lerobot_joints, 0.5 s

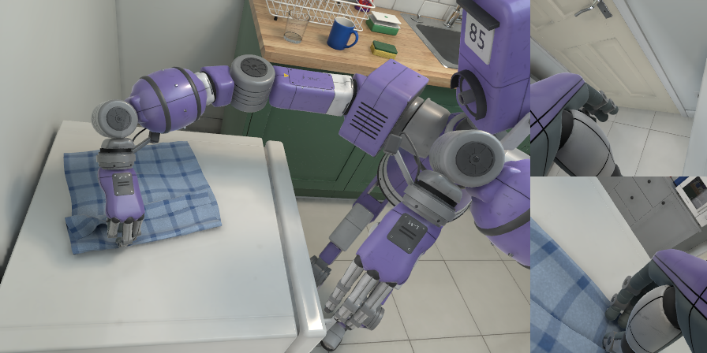R joints -56 126 81 42 136 -70 -93, 631 -424 868, 21 -3 -98, 39 92 5, 12, tips 15 33 124, 24 60 126, 6 61 125, -10 40 66. L joints 143 17 -80 97 -106 96 -102, 531 -34 1069, 0 0 -100, -100 0 0, 96, tips 15 12 123, 21 -106 124, 4 -106 125, -13 -107 122. Torso joints 319. Camera 872 -68 1510, -64 -29 -71, -59 77 23
{"right_j1.pos": -56.1, "right_j2.pos": 125.6, "right_j3.pos": 81.3, "right_j4.pos": 42.3, "right_j5.pos": 136.3, "right_j6.pos": -69.6, "right_j7.pos": -92.8, "right_grip.pos": 13, "right_thumb_x.pos": 14.9, "right_thumb_y.pos": 33.1, "right_thumb_z.pos": 124.2, "right_index_x.pos": 23.6, "right_index_y.pos": 60.2, "right_index_z.pos": 125.8, "right_middle_x.pos": 6.3, "right_middle_y.pos": 60.6, "right_middle_z.pos": 125.2, "right_ring_x.pos": -10.1, "right_ring_y.pos": 39.9, "right_ring_z.pos": 66.0, "left_j1.pos": 143.3, "left_j2.pos": 16.9, "left_j3.pos": -80.2, "left_j4.pos": 97.2, "left_j5.pos": -105.9, "left_j6.pos": 96.5, "left_j7.pos": -102.0, "left_grip.pos": 100, "left_thumb_x.pos": 15.0, "left_thumb_y.pos": 12.0, "left_thumb_z.pos": 123.1, "left_index_x.pos": 21.1, "left_index_y.pos": -105.7, "left_index_z.pos": 124.2, "left_middle_x.pos": 4.0, "left_middle_y.pos": -106.2, "left_middle_z.pos": 125.3, "left_ring_x.pos": -12.5, "left_ring_y.pos": -106.9, "left_ring_z.pos": 121.5, "t1.pos": 318.6}

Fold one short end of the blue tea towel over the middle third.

{"right_j1.pos": -56.6, "right_j2.pos": 125.3, "right_j3.pos": 81.5, "right_j4.pos": 41.5, "right_j5.pos": 136.6, "right_j6.pos": -70.0, "right_j7.pos": -93.9, "right_grip.pos": 25, "right_thumb_x.pos": 14.7, "right_thumb_y.pos": 26.6, "right_thumb_z.pos": 124.2, "right_index_x.pos": 23.5, "right_index_y.pos": 68.3, "right_index_z.pos": 125.2, "right_middle_x.pos": 6.3, "right_middle_y.pos": 67.3, "right_middle_z.pos": 125.2, "right_ring_x.pos": -10.1, "right_ring_y.pos": 40.0, "right_ring_z.pos": 65.8, "left_j1.pos": 143.3, "left_j2.pos": 16.9, "left_j3.pos": -80.2, "left_j4.pos": 97.2, "left_j5.pos": -105.9, "left_j6.pos": 96.5, "left_j7.pos": -102.0, "left_grip.pos": 100, "left_thumb_x.pos": 15.0, "left_thumb_y.pos": 12.0, "left_thumb_z.pos": 123.1, "left_index_x.pos": 21.1, "left_index_y.pos": -105.7, "left_index_z.pos": 124.2, "left_middle_x.pos": 4.0, "left_middle_y.pos": -106.2, "left_middle_z.pos": 125.3, "left_ring_x.pos": -12.6, "left_ring_y.pos": -106.9, "left_ring_z.pos": 121.5, "t1.pos": 318.6}
